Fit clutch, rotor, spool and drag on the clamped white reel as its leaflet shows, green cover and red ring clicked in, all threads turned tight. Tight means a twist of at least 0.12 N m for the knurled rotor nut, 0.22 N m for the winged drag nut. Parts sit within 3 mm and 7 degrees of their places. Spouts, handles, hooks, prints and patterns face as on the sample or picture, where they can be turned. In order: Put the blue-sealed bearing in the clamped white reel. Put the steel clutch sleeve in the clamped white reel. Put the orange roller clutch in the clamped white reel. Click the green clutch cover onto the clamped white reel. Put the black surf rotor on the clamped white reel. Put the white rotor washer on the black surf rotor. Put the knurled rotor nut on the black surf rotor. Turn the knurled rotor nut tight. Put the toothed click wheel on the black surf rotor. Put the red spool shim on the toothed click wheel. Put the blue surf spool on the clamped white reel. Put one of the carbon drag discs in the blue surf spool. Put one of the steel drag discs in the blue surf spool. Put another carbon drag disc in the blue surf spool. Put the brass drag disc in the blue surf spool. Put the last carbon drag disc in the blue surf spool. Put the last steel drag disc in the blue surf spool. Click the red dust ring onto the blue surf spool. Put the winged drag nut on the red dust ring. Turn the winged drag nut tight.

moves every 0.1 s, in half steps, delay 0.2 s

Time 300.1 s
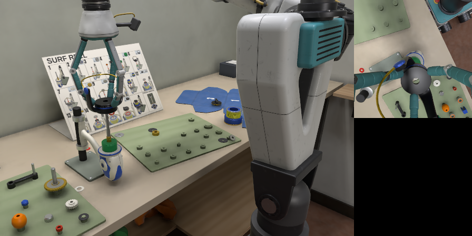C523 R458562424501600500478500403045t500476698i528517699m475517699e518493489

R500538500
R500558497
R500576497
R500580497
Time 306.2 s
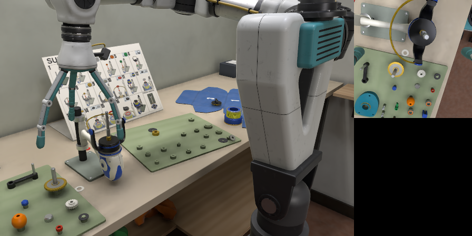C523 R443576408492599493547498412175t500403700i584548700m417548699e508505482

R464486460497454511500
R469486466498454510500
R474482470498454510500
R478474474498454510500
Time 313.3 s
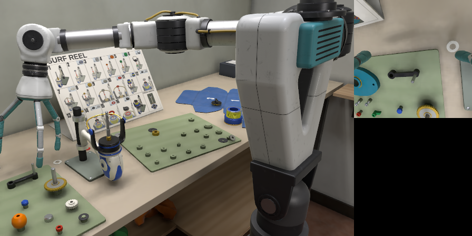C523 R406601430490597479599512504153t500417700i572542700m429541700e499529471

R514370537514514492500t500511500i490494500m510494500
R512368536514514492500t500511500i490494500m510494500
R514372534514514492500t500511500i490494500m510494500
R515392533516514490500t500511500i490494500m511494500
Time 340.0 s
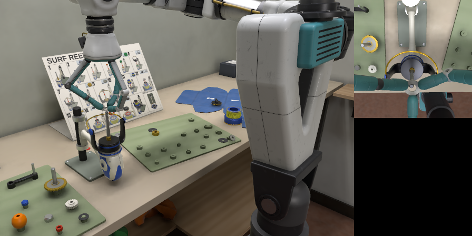C523 R458574423499600500597501526017t500486666i513508667m486507667e515508491

hold
hold
hold
R497500497
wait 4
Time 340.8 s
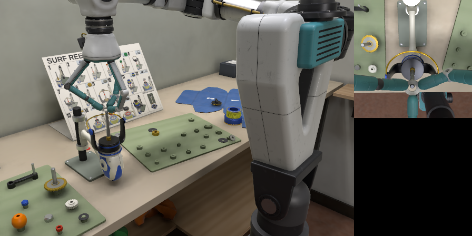C523 R458574423500600500597500526017t500486666i513508667m486507667e515508491

R501510496
R501522496
R500536497
R500540497
R500538497
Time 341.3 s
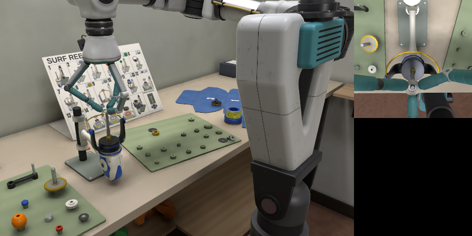C523 R458576423500600500597500526017t500486666i513508667m486507667e515509491

R500528497
R501518499
hold
hold
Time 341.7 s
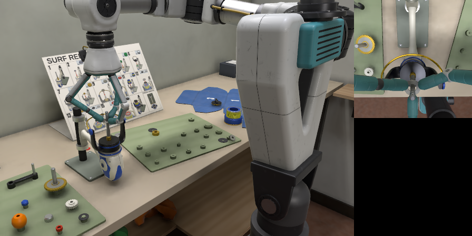C523 R458582423500600500597500526017t500486666i513508667m486507667e515512492

hold
hold
Rt500501500i497498499m503499499
Rt500501500i499500500m501500500
Rt500499500i501501500m499501500
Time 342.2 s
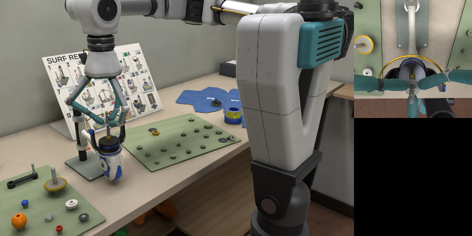C523 R458583423500600500597500526017t500486666i513508667m486507667e515513492

Rt500498500i502501500m498501500
Rt500496500i504502500m496502500
hold
Rt500498501
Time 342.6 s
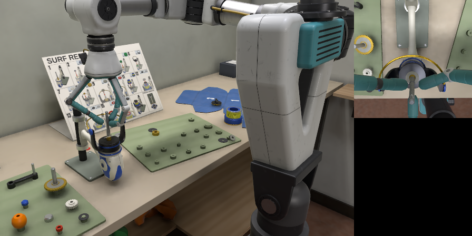C523 R458583423500600500597500526020t500484666i514508667m485508667e515513492

Rt500499501
Rt500499501
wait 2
R500472497
R500448497
R500428497
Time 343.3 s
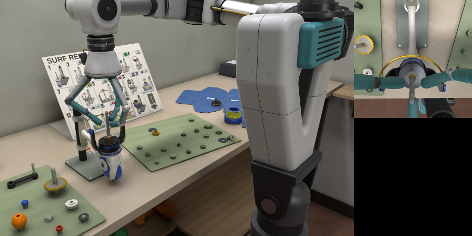C523 R458583423500600500597500526026t500481668i517510667m483510667e515513492

R501430496
R499450496
R500474497
R500490497
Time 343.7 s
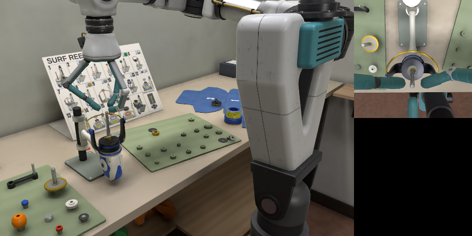C523 R458573423500600500597501526026t500481668i517510667m483510667e515508491

hold
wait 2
Rt500496504i503501504m498501504
Rt500480519i516509519m485509519
Rt500453530i540523531m461523531
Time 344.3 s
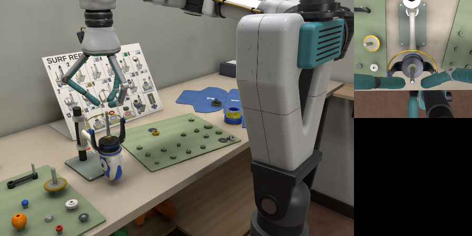C523 R458571423500600500597500526026t500481668i517510667m483510667e515506491

Rt500438524i549529525m451529525
Rt500451510i540524511m459524511
Ri526515501m473515501
Rt500491499m487507499
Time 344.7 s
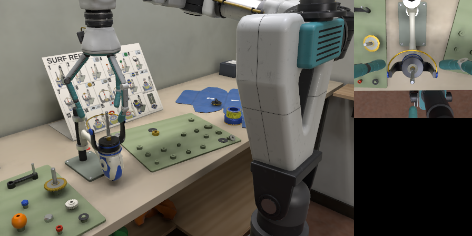C523 R458571423500600500597500526122t500430699i557533699m443533699e515506491

hold
Rt500498500
R500500497t500506500i495497500m505498500
R500502497501500501500t500512500i490494500m510495500
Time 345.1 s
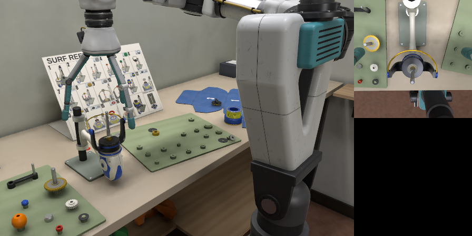C523 R458571423500600500597500526175t500404699i583548700m417548700e515506491

R500504497t500512500i491495500m510494500
R500506497t500512500i491495500m509494500
R500506497501500501500t500512500i491495500m509494500
R501506496t500512500i491495500m509495500
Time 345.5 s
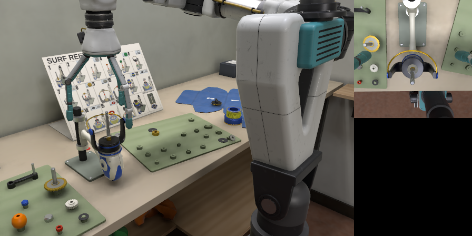C523 R458571423499600500597501526154t500417700i573542700m428542700e515506491

R500506494t500512500i491495500m509495500
R500506494503500500500t500512500i491495500m509495500
R500506497t500512500i491495500m509495500
R500504497t500512500i491495500m509495500
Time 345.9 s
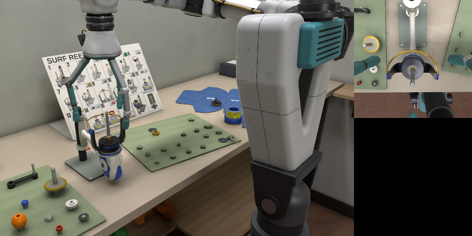C523 R458573423499600501597501526125t500434700i561535700m439535700e515507491

R500506497501498501500t500512500i491494500m510495500
R500506497t500512500i491494500m510495500
R500508497t500512500i490494500m510494500
R500508497501500501500t500512500i490495500m510494500
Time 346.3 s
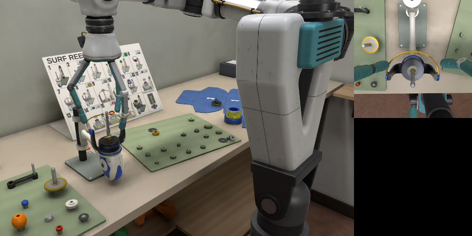C523 R458574423498600502596501527096t500450700i549528700m452528700e515507491

R503512497t500500499i497498500m510494500
R503514497503500500500t500499500i501501500m510494500
R503518497m511494500
R501518496t500500501m511494500
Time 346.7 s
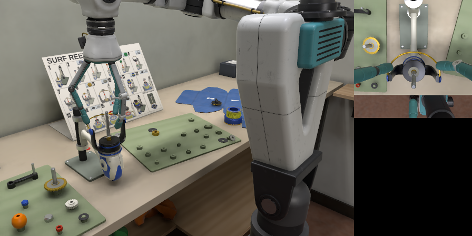C523 R458575423497600502596503527079t500454699i544525700m464521700e515507491

R501518496501500499500t500501500i500500499m511493500
R504518499t500501500i501500500m511493500
R504520499t500501500i501500500m511493500
R503522500503500497500t500508500i490495499m508496497
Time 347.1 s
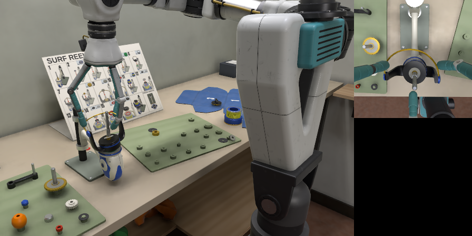C523 R458576423495600502596504527073t500448699i545526699m478513700e515508491

R501522499t500525497i469482494m523487488
Rt500541492i453473486m537479478
Rt500545490i452471483m535479478
Rm530485482
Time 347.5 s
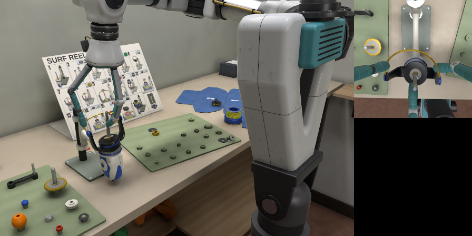C523 R457577422492600502596507527055t500450698i537523699m494503695e516508492

Rm507499498
R513516499m499504504
Rt500539493i459470485m498505505
R506514494t500525498i474479493m482514512
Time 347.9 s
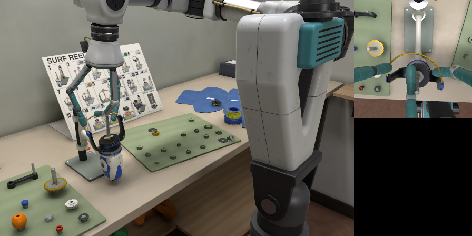C523 R456577423490600501596509528062t500454696i531526698m521485679e516509493

R500512489t500498503i504497501m450532520
R499512487t500479503i526509502m429545516
R497512486t500475503i529511501m436540506
Rt500472501i528508499m465521498
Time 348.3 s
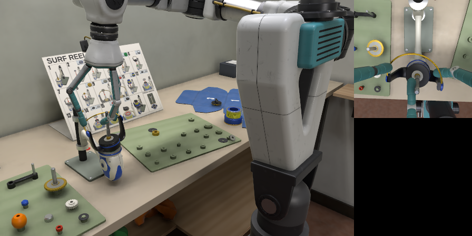C523 R456577423491600501596508527057t500454697i534528699m486507698e516509492

R492508491t500488500i510501499m490506499
Rt500501500i501498500
Ri497498500m502499500
Rt500504500m501499500
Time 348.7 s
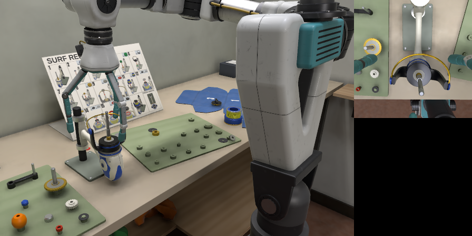C523 R455579421495600503596504527132t500426700i562536699m439536699e513509489

R501498499
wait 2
R501484499
R503472503
R504458504
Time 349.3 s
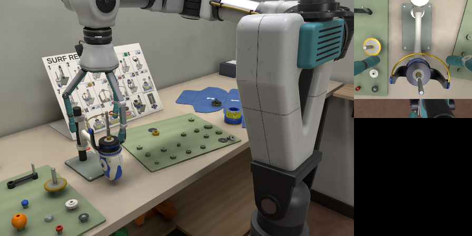C523 R456579421496600504596503527125t500431700i560534699m440534699e513509489

R503456506
R501466501
hold
R500494497
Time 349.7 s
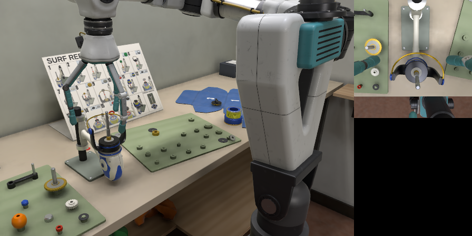C523 R456573422496600504596503527125t500431700i560534699m440534699e514506489

hold
hold
R504488510499506499500t500505500i495497500m505497500
R511480528499512499500t500511500i490495500m510494500
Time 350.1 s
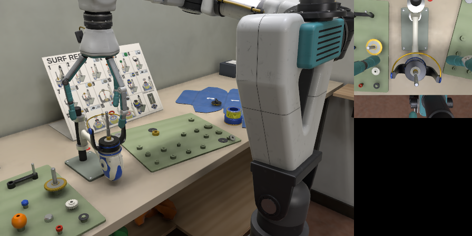C523 R456571423496600504596503527125t500431700i560534699m440534699e514505489

R522484563497516497500t500512500i489494500m510494500
R534498592499516499500t500512500i489494500m511494500
R541522611499514499500t500512500i490494500m511494500
R545540615499512499500t500512500i490494500m510494500
